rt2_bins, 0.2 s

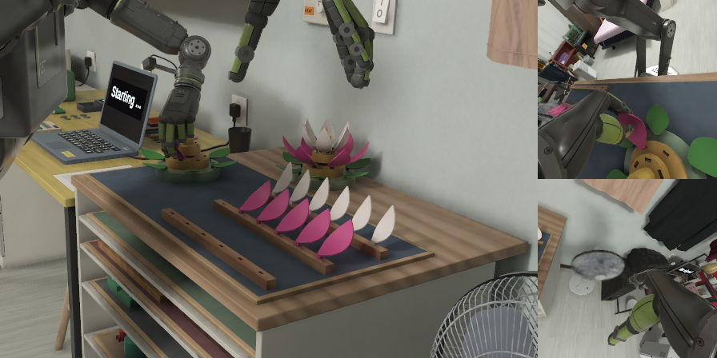R 421 -380 386, 0 -1 -100, 100 0 0, 96, tips 15 -12 123, 21 106 124, 4 106 125, -13 107 122, -28 104 102. L 259 437 84, 2 6 -100, 32 95 6, 0, tips 14 -42 123, 24 -55 126, 7 -55 127, -10 -43 56, -22 -42 51. Base. Camera 334 -1085 493, 9 95 -29, 100 -8 4

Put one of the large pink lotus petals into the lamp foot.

0 128 129 128 128 128 128 0 128 128 128 128 128 128 128 128 128 128 128 128 128 128 128 128 128 130 128 128 128 233 128 134 128 129 122 128 128 122 128 128 128 129 128 128 128 128 128 128
